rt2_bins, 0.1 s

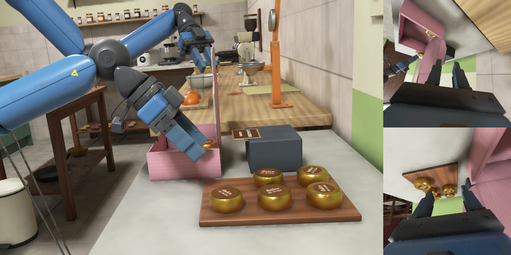R 556 -199 98, 63 -8 -77, 14 99 2, 67. L 628 193 213, 26 -66 -71, 93 37 0, 29. Base. Camera 527 -826 293, 3 97 -25, 99 -6 -9

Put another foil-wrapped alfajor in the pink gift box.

0 130 111 124 127 127 128 74 128 128 128 128 128 128 177 128 128 128
